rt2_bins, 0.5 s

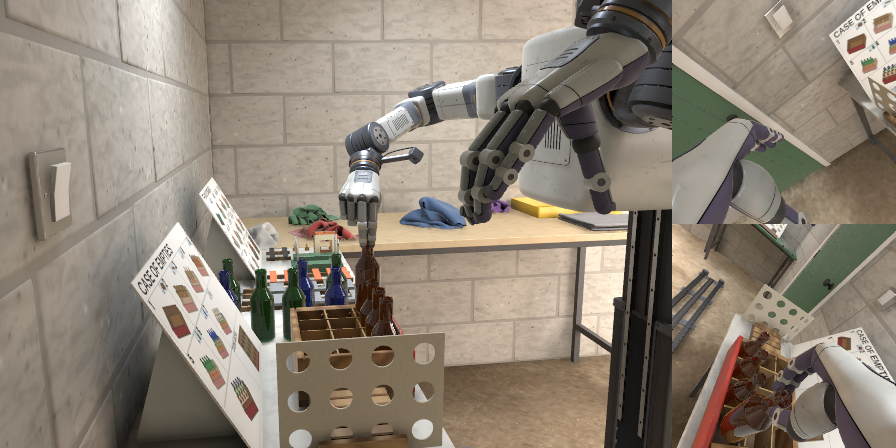R 385 -190 226, 6 14 -99, 26 95 15, 15, tips 14 31 124, 23 61 125, 7 61 125, -10 43 56, -22 42 51. L 349 430 389, 0 0 -100, -100 0 0, 96, tips 15 12 123, 21 -106 124, 4 -106 125, -13 -107 122, -28 -104 102. Base. Camera 580 895 467, -12 -97 -19, -99 13 -2

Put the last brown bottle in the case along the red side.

0 129 128 79 128 127 128 255 128 126 129 128 129 128 128 129 129 128 128 128 128 128 128 128 128 128 128 128 128 0 128 128 128 128 128 128 128 128 128 128 128 128 128 128 128 128 128 128
